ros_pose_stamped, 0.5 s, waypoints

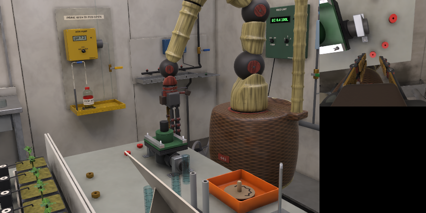R 315 -195 80, -1 1 -100, -29 -96 -1, 44. Camera 1183 867 513, -59 -78 -23, -79 61 -5
pose: {position: {x: 0.3152, y: -0.1950, z: 0.0803}, orientation: {x: -0.989, y: 0.147, z: 0.005, w: 0.005}}
gripper: {position: 0.0440}

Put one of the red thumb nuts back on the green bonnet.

pose: {position: {x: 0.3133, y: -0.1939, z: 0.0263}, orientation: {x: -0.989, y: 0.149, z: 0.004, w: 0.004}}
